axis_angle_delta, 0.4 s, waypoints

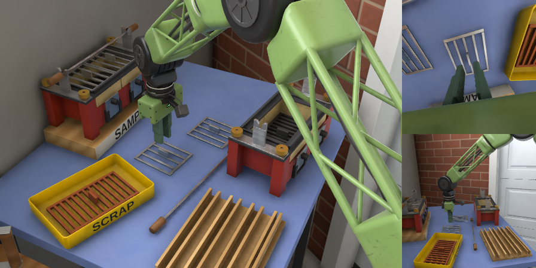R 986 161 57, 0 0 -100, -57 82 0, 20. Base. Camera 66 416 797, 74 -29 -60, -35 -93 1

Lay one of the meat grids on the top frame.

position: 0.2 0.0 -5.5; rotation: 0.16 -0.42 -0.90 0.1
base: 0.0 0.0 0.0
